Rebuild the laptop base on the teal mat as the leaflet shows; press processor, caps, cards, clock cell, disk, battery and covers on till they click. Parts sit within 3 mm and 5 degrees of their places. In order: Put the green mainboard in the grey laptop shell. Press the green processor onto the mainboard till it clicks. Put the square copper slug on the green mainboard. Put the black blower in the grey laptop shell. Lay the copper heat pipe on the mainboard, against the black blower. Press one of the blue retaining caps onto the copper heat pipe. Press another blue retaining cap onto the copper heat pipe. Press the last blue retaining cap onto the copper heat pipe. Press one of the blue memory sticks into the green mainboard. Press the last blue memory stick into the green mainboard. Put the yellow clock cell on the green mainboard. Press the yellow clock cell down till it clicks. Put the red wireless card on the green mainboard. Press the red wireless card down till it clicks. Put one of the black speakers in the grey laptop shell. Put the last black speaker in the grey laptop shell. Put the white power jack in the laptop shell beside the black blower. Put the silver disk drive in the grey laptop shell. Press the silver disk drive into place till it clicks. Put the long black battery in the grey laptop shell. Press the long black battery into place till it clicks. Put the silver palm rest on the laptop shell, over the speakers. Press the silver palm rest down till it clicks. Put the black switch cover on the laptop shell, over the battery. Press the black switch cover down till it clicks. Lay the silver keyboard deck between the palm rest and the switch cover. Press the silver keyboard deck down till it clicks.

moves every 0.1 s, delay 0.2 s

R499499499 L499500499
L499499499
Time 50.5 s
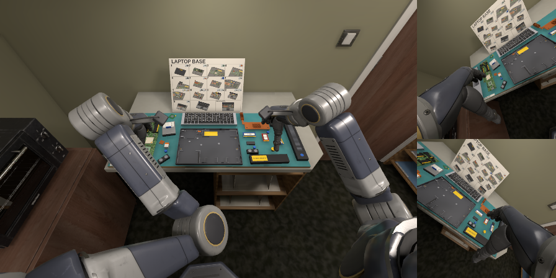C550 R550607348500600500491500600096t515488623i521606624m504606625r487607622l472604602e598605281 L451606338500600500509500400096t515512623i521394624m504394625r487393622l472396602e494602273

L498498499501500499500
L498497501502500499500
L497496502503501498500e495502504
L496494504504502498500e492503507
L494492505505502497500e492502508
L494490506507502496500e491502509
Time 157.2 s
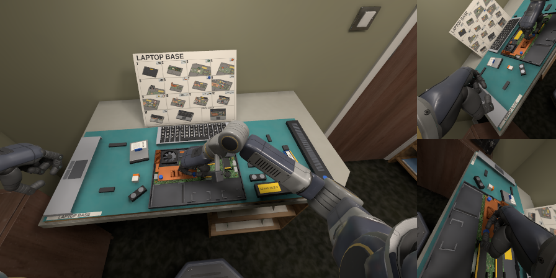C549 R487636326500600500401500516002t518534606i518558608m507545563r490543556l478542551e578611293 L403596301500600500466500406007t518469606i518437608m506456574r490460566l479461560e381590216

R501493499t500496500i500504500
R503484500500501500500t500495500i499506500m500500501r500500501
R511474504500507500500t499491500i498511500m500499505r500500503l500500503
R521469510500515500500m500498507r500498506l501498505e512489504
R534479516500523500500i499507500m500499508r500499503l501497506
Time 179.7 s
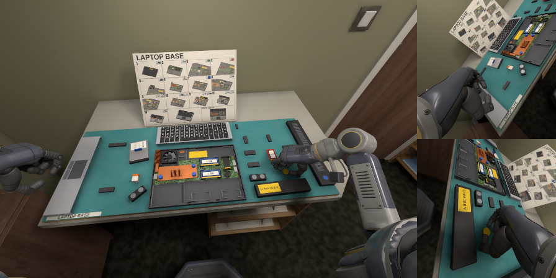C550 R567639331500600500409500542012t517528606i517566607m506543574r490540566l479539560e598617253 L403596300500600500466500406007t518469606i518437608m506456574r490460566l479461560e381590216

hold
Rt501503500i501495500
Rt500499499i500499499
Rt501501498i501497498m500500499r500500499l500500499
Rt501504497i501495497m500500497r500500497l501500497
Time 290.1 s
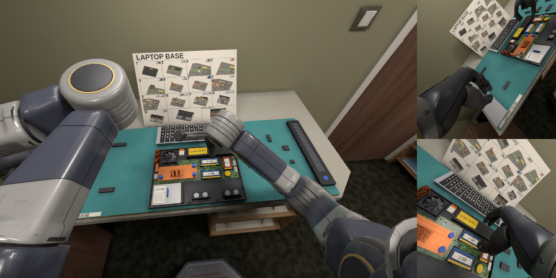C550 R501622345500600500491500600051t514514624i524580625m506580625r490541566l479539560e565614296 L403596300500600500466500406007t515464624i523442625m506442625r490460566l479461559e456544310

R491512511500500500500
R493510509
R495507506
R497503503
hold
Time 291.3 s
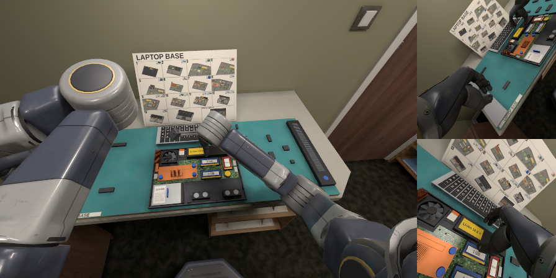C550 R496629351500600500490500600051t514514624i524580625m506580625r490541566l479539560e562614296 L403596300500600500466500406007t515464624i523442625m506442625r490460566l479461559e456544309

R501512499
R501509499e503502497
R500505498e503500499
R500502499
R500502499
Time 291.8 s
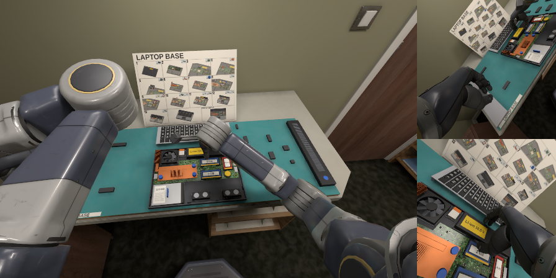C550 R496633351500600499491501600051t514514624i524580625m506580625r490541566l479539560e563615294 L403596300500600500466500406007t515464624i523442625m506442625r490460566l479461559e456544310

Rt501500501
hold
Rt501505501i500496500m500496500
R500503498t501512500i500488500m500488500
R500504498i500488500
R500505499t501504500i500499500m500499500
Rt502515497i499496498m500496497r500500498l500500498
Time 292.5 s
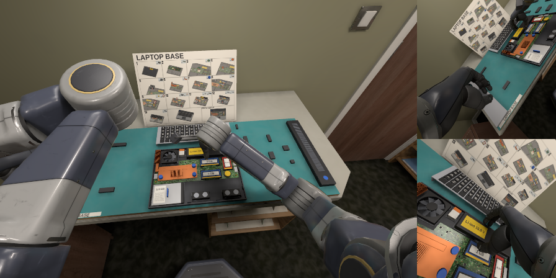C550 R496633352500600499490501600043t514516625i524574626m506574626r490541566l479539560e563615295 L403596300500600500466500406007t515464624i523442625m506442625r490460566l479461559e456544310

Rt503530492i498489497m500489495r500500497
Rt504540486i498482495m499483493l500500497
Rt504537487m499484494r500500497
Rt505538487i499479495m499480494r500500497l501501498
Rl501501498
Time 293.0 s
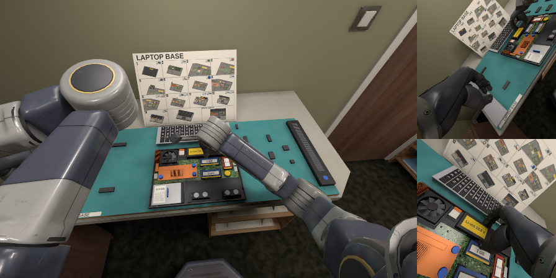C549 R496633352500600498490502600038t514520624i523573625m506573624r490541563l479539557e563615295 L403596300500600500466500406007t515464624i523442625m506442625r490460566l479461559e456544310

R501502499r500500497l501501498
R501499499t504538486l500500498
R500495499
R500490498i497480494r499501497l500500498
R500489498
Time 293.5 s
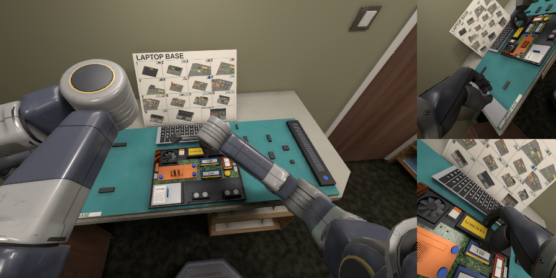C550 R496633351500600498491502600037t515520624i524572625m506573625r491541559l479540554e563615295 L403596300500600500466500406007t515464624i523442625m506442625r490460566l479461559e456544309

R501492498t505535486i498480494m499481492l500501498
R501496499t503520492i499486496m500487495r500501499
Rt498472511i502510504m501509505r500499507l500499505
R500501497t498469511i501509503m501511505
Rt498476508m501513505
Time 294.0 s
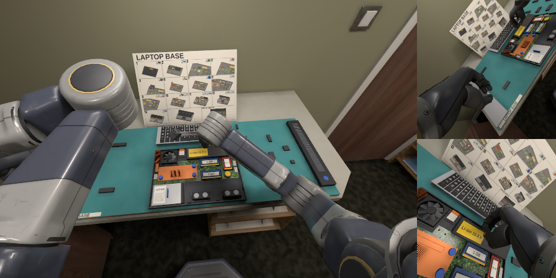C550 R496629352500600499491501600000t517552614i523559622m506559621r490542556l478541552e563613296 L403596300500600500466500406007t515464624i523442625m506442625r490460566l479461559e456544309

Rm500505502
Rm500499500r500500502l500500502
Rt500507500i500496500m500492499r500500503l501499503
R504500500t500506500m500492498r500500502
R507500499i500496500m500493499
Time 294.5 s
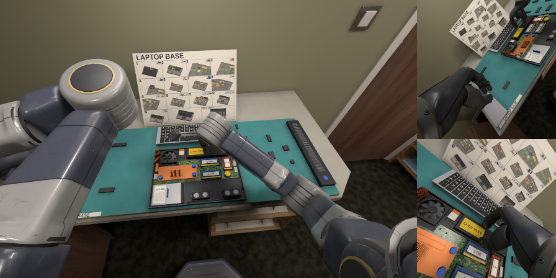C550 R496630351500600499490501600028t515526624i524568625m507570626r490540564l478540558e563614296 L403596300500600500466500406007t515464624i523442625m506442625r490460566l479461559e456544310

R509500499501500500500t500501500i499500500m500498499
R509500500t501509497i499496499m499495498r500500499l500500499
R508501500t500500499i500499500m499500500r500500501l500501500
R505503499t501509498i500495499m500496499r500500499l500501499
R502504499t501515494i499492497m500492497r500500497l500500497
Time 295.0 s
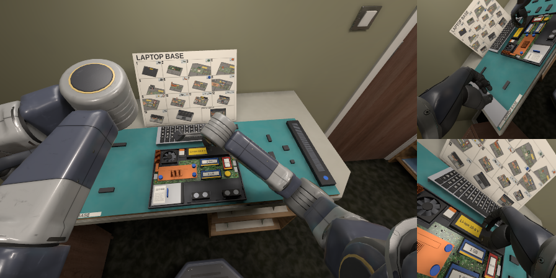C550 R500630352500600500491500600011t516535623i523562625m506560624r490540566l479539559e565615294 L403596300500600500466500406007t515464624i523442625m506442625r490460566l479461559e456544310

R501504499t502523491i498489496m500489495r500500497l501500497
R501504499t499493502i500503501m500503501r500500501l500500501
R500504499t499493503i500503501m500503502r500501500l500500501
R500505499t499486505i501505503m500507504r500500502l500500502
R500507499i502506503m500504502
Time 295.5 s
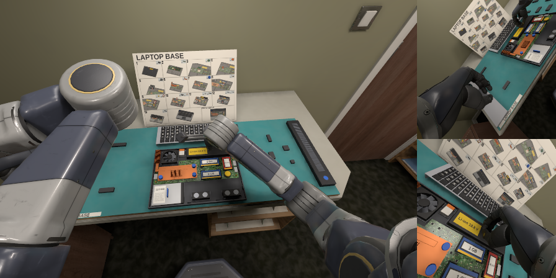C550 R501632352500600500491500600000t516543621i522556623m506556623r490540564l479539558e566616293 L403596300500600500466500406007t515464624i523442625m506442625r490460566l479461559e456544310

R500508499t499489503i502507503m500505502
R500510499499500500500t499488503i502509503m500506502r500500501l500500501
Rt499487504i502510504m501506503
Rt499486504i502511504m501506503
Rt499485504i502512503
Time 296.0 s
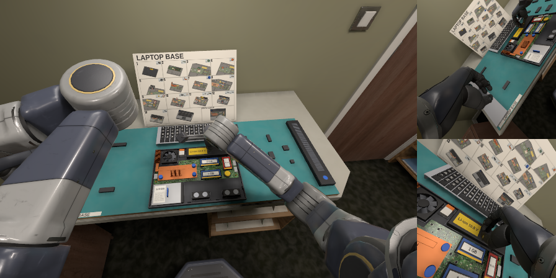C549 R501632353500600501491499600002t516539622i523556624m506559624r490540566l479539559e566616293 L403596300500600500466500406007t515464624i523442625m506442625r490460566l479461559e456544310

Rt499484504i503513503
R500508498t499483504i503514503m500506503 L500500501t500507500i500493500m500493500
R500501497t499483503 L499502504t500515500i500485500m500485500e501496499
R502490496t499483503i502510502m500505502 L497505508t500522500i500477500m500478500e501492498
R507472495500499500500 L493508514500501500500t500526500i500474500m500475500e498489497
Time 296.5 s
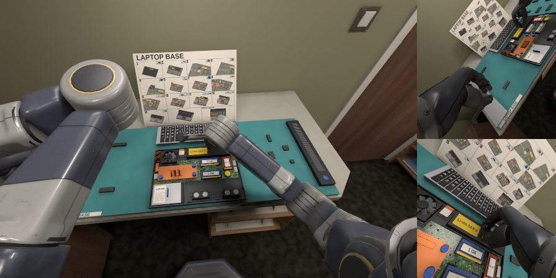C549 R501631352500600500491500600018t515531625i525565627m506563626r490540566l478539560e565616293 L403597301500600500466500406019t515470624i523436625m506436625r490460566l479461559e456543310

R517459491500497500500t500504499i499495499m500498499 L490511518500502500500t500526500i500475500m500475500e496486497
R535464482500494500500t500511498i498492498m500496498 L489514522e495490498
R549475476500492500500i498492498m500496498 L489515524501501501500e495501501
R555481474499491500500t500507499 L489515525501502501500e494509503
R556483474499491500500 L489515525e492511503
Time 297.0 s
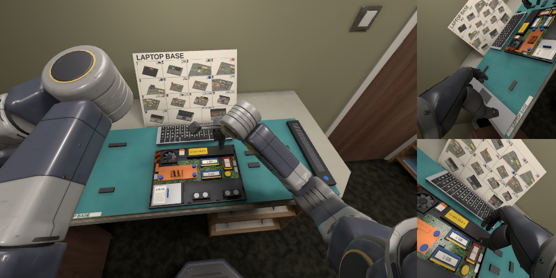C550 R515616345500600501483499599017t515530625i524563626m506562626r490540566l478539560e574614292 L397604312501600500464500407083t515502624i523404626m506404625r490460566l479461559e454539309

R556483474500491499500i500499500 L488516526500501500500e491511503
R556483474500491499500e527502471 L487516526500502500500e490511503
R556483474499491500500e536493469 L487516525e489512503
R556483474499490500500e547483464 L487516525501501501500e489512503
R557483474499490500500e551475457 L488516524501501501500e488512502
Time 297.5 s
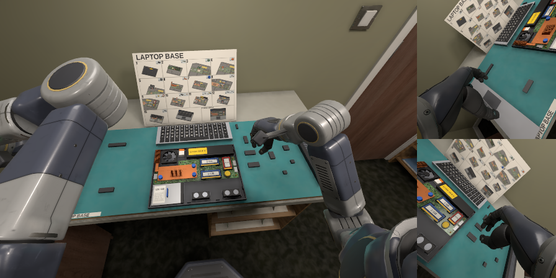C550 R545606332500600501467499594013t515533625i524561626m506561625r490540566l478539560e590616275 L391613326501600499461499408085t515503624i523404626m506403625r490460566l479461559e449545310

R555483474499491500500e547471452 L488515524501502501500e488514502
R551484476499492500500e539471450 L488514523e488518502
R544486479500493500500e524478460 L490513520501501500500
R531490485500495500500e510489476 L493509513
R518494491499497500500 L495505507
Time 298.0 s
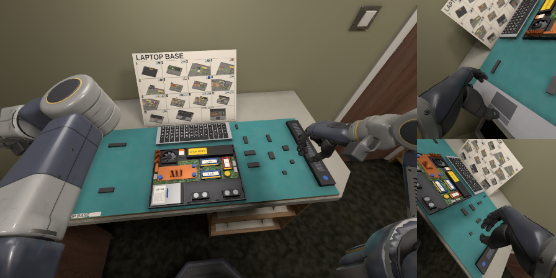C550 R573598319500600501452500588013t515533625i524561626m506561625r490540566l478539560e611603251 L384621340500600500459500409085t515503624i523404626m506403625r490460566l479461559e442553312

R508497496
R502499498
R500500499500500500500 L500499500
hold
L500500499
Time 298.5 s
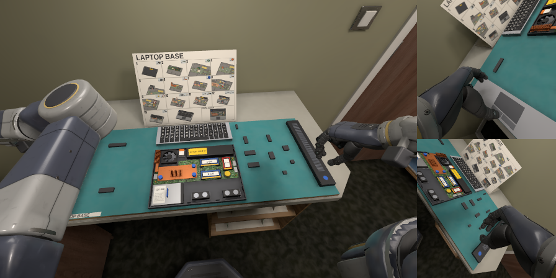C550 R578597317500600500449500586013t515533625i524561626m506561625r490540566l478539560e612602248 L383622342500600500459500409085t515503624i523404626m506403625r490460566l479461559e441554311

Le501505500
Re502501503 Le504522501
Le506538500
Le503542498
Le500539496
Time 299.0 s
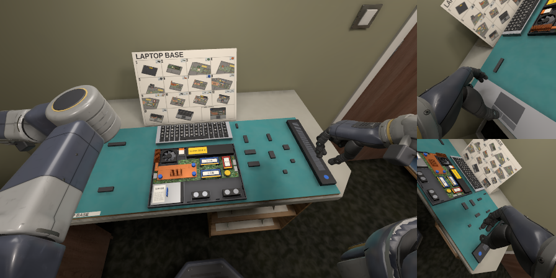C550 R578596317500600500450500586013t515533625i524561626m506561625r490540566l478539560e612602248 L383622342500600500459500409085t515503624i523404626m506403625r490460566l479461559e442562312

Le498541493
L499499499e495538491
Le493538488
Le491537486
Le489533485
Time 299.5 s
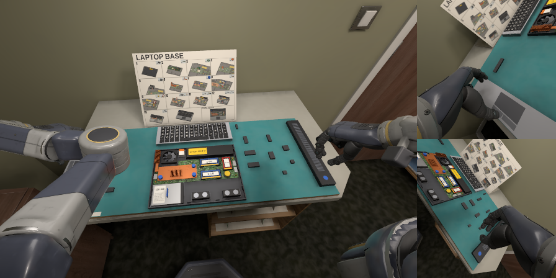C550 R578596317500600500450500586013t515533625i524561626m506561625r490540566l478539560e612602248 L383622342500600500459500409085t515503624i523404626m506403625r490460566l479461559e441583307

Le487530484
L500500499e486529483
Le484526482
Le483524481
Le482521480
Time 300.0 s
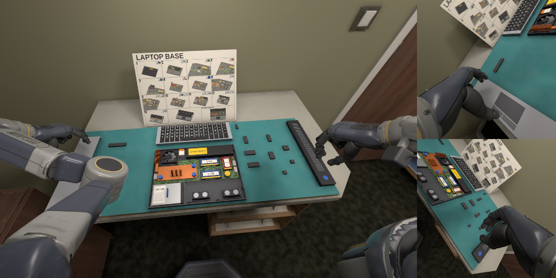C550 R578596317500600500450500586013t515533625i524561626m506561625r490540566l478539560e612602248 L383622342500600500459500409085t515503624i523404626m506403625r490460566l479461559e434600298

Le481519479
Le481516479
Le480514479
Le479512479
Le479510479
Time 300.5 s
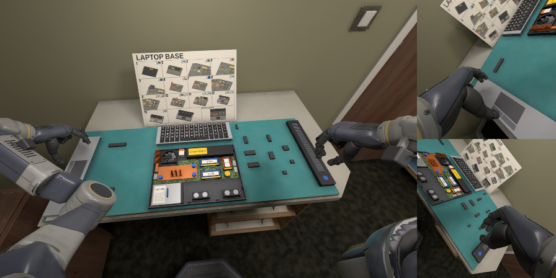C550 R578597317500600500450500586013t515533625i524561626m506561625r490540566l478539560e612602248 L383622342500600500459500409085t515503624i523404626m506403625r490460566l479461559e424610287

Le482506482
hold
hold
L501500499500501500500
L500500498500505500500
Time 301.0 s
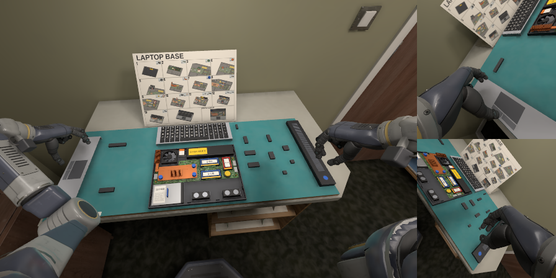C550 R578597317500600500450500586013t515533625i524561626m506561625r490540566l478539560e612602248 L383622342500600500459500409085t515503624i523404626m506403625r490460566l479461559e417613280

L499500496501510500500
L498500493501517500500
L498501491500524500500
L499501491500528499500
L499500491501528499500e471488490
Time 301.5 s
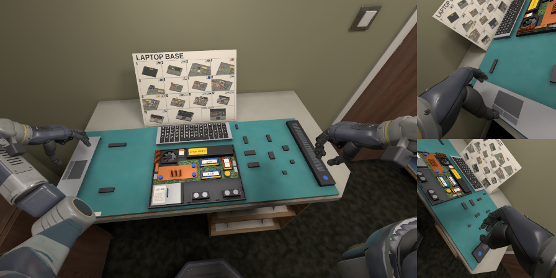C550 R578597317500600500450500586013t515533625i524561626m506561625r490540566l478539560e612602248 L383623340500600500437500422085t515503624i523404626m506403625r490460566l479461559e413610281

L499500491501528500500e460486478
L498502489501530499500e457480476
R500499498 L498504488500531498500e462474481
L498507488500530499500e468471487
L498510491500524499500e478475492
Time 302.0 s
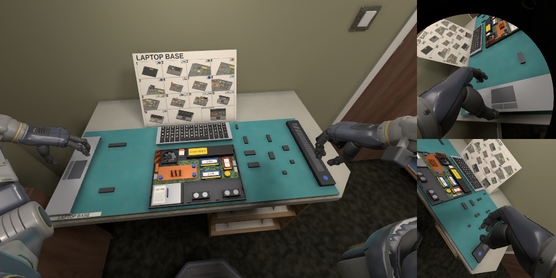C550 R578596317500600500450500586013t515533625i524561626m506561625r490540566l478539560e612602248 L382624335502600501405502468085t515503624i523404626m506403625r490460566l479461559e394600272

L499514495500513499500e488486495
L500513498e495496497
L501507498
hold
hold
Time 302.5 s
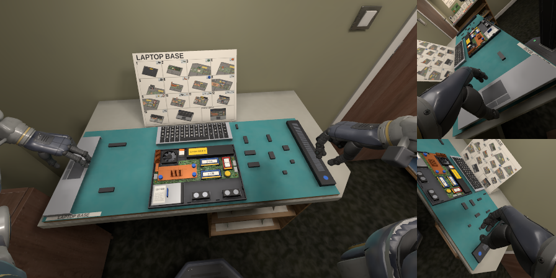C550 R578596317500600500450500586013t515533625i524561626m506561625r490540566l478539560e612602248 L382630332503600500400503491085t515503624i523404626m506403625r490460566l479461559e388594269

L500499500
hold
hold
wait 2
L501499499
hold
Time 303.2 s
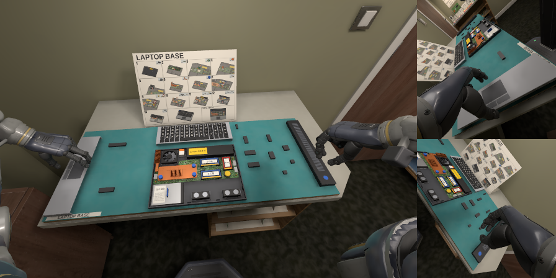C550 R578596317500600500450500586013t515533625i524561626m506561625r490540566l478539560e612602248 L382630333503600500400503491085t515503624i523404626m506403625r490460566l479461559e388594269

L501499499
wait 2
L500502499
L500506499
L501510499
L501511498
L500509499
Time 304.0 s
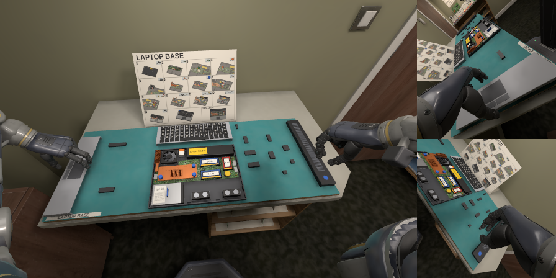C550 R578596317500600500450500586013t515533625i524561626m506561625r490540566l478539560e612602248 L382632333503600500400503491085t515503624i523404626m506403625r490460566l479461559e388595269

L499505499
L500502499
hold
hold
hold
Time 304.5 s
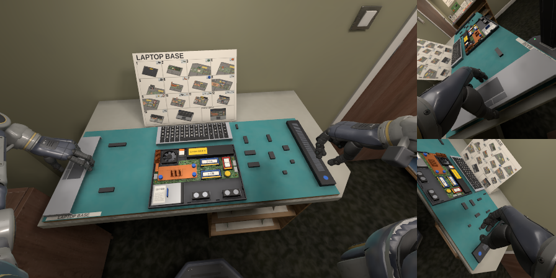C550 R578596317500600500450500586013t515533625i524561626m506561625r490540566l478539560e612602248 L382635332503600500400503491085t515503624i523404626m506403625r490460566l479461559e389596269

Lt500491500i500508500m500509500
Lt500487500i500511500m500513500
Li500511500
Lt500497500i500498500m500499500
Lt500492501i500499500m500499500r500500497l500500498
Lt500489501m500501500l501500497
Lt500489501i500505500m500506500
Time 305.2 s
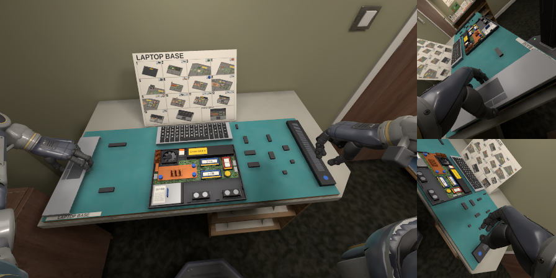C550 R578596317500600500450500586013t515533625i524561626m506561625r490540566l478539560e612602248 L382635332503600500400503491074t515498624i523408626m506409625r490460565l479461559e389596269

Li500506500r500500497l501499497
hold
Lr500500497l500500498
Lt501490500r500500497l500500498
L500497499
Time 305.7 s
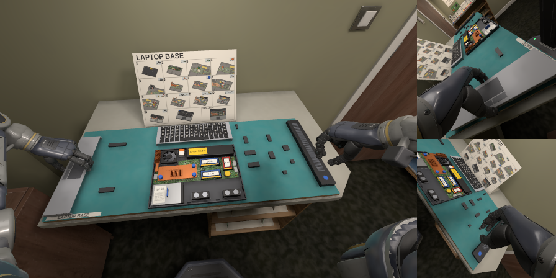C550 R578596317500600500450500586013t515533625i524561626m506561625r490540566l478539560e612602248 L382635332503600500400503491073t515497625i524409625m506409625r491460561l479460555e389596269

L500492499r500499497l500499498
L501483499
L501473499e492487499
L508467497501497500500r499499499l500499499e488488490
L521470494500491500500e488497479
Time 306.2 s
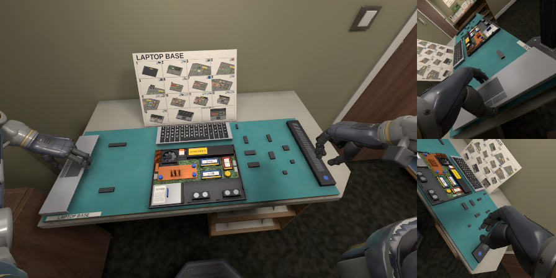C550 R578596317500600500450500586013t515533625i524561626m506561625r490540566l478539560e612602248 L382629332503600500400503491073t516497624i524409625m506409625r491459557l479459552e387593268

L534479492500486500500e490505471
L541490490500483499500r500499499e496514469
L544498490500482499500e505523473
L544500491500482499500e511527478
L543499491500482499500e514526481
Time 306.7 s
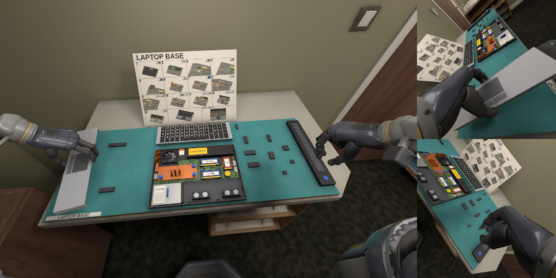C550 R578596317500600500450500586013t515533625i524561626m506561625r490540566l478539560e612602248 L399620329502600501406502466073t516497624i524409625m506409625r490458556l478459551e384598254

L542499490500482499500e515524483
L543499490501482499500e516522485
L543500490501482500500
L543499490500482500500
L543499491500482499500
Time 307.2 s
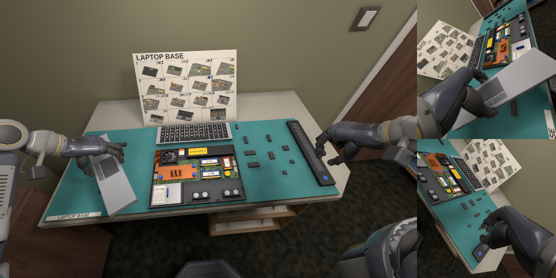C550 R578596317500600500450500586013t515533625i524561626m506561625r490540566l478539560e612602248 L423620324502600502423503436073t516497624i524409625m506409625r490458556l478459551e392611245

L543499491500482499500
L542499490500483499500
L542499490500483500500
L542499490500482500500e513507513
L543499490500482499500e512505519
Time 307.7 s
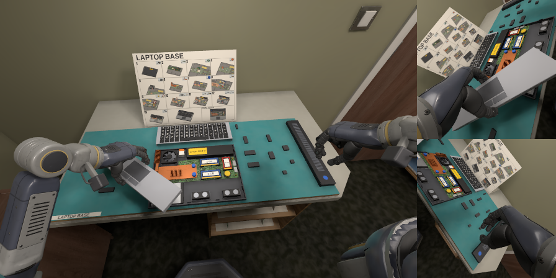C550 R578596317500600500450500586013t515533625i524561626m506561625r490540566l478539560e612602248 L446620320501600503448503414073t516497624i524409625m506409625r490458556l478459551e402619246

L543500490500482499500
L542500490500482500500
L542499491500482500500
L542499491500482500500
L542499491500482500500
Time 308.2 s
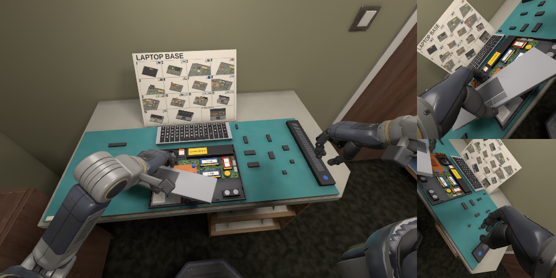C550 R578596317500600500450500586013t515533625i524561626m506561625r490540566l478539560e612602248 L470620315501600503480503402073t516497624i524409625m506409625r490458556l478459551e411621262

L536500492500484499500e532490541
L528502493500489499500e511476542
L520505494500492500500e494455550
L512507496500494500500e492455542
L506509498500496499500e497477519
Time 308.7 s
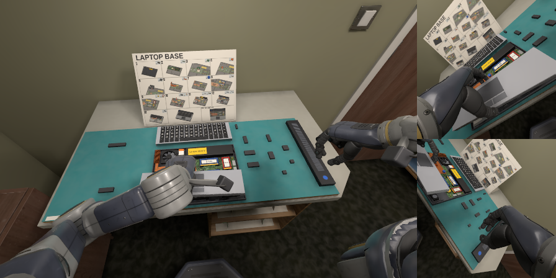C550 R577597317500600500450500586013t515533625i524561626m506561625r490540566l478539560e611602248 L487621311500600503505503400073t516497624i524409625m506409625r490458556l478459551e421609287

L503508498
hold
hold
hold
L499500499
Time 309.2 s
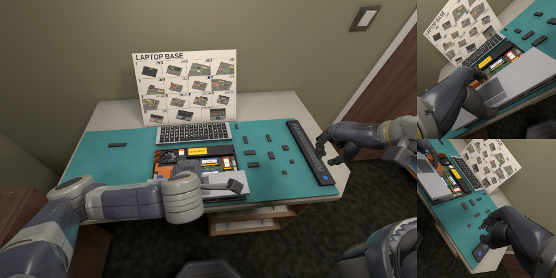C550 R578596317500600500450500586013t515533625i524561626m506561625r490540566l478539560e612602248 L489624311500600503509503400073t516497624i524409625m506409625r490458556l478459551e420604291

hold
L498501499
L497505499499499499500
L497509500499499498500
L497511499
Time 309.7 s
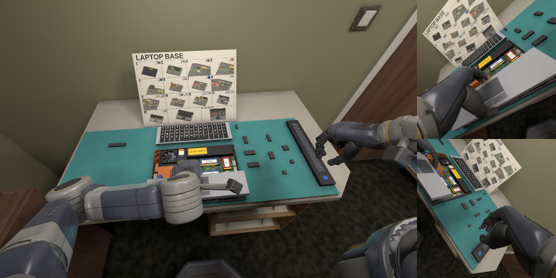C550 R578596317500600500450500586013t515533625i524561626m506561625r490540566l478539560e612602248 L489625311501600503509502400073t516497624i524409625m506409625r490458556l478459551e419605290

L498510499
L499507499
L500504499
L499502499
L500501499
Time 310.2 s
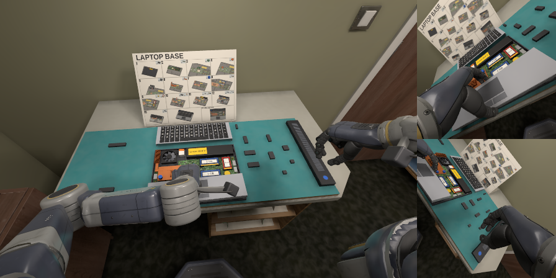C550 R578596317500600500450500586013t515533625i524561626m506561625r490540566l478539560e612602248 L488630311502600502510502400073t516497624i524409625m506409625r490458556l478459551e417607287

L501500499
L501500499t499490500i499505501
L501500499500500501500
L500501499500500502500
L499501501500500502500
